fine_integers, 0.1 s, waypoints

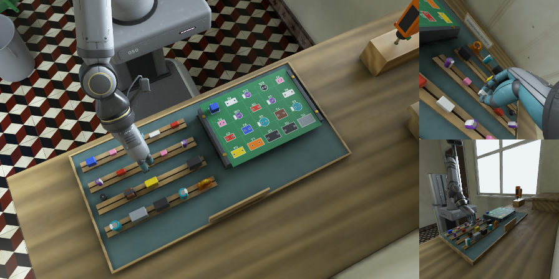R 479 -130 45, 0 0 -100, 100 1 0, 6, tips 13 29 105, 20 47 105, 5 48 105. Base. Camera 778 -122 796, -34 17 -92, 44 90 1
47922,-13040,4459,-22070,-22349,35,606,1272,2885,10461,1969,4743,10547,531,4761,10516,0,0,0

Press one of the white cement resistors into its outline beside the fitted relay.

46526,-4552,7459,-21921,-22462,37,0,1468,4373,9968,1831,4011,10324,512,4280,10261,-2,-9,-3
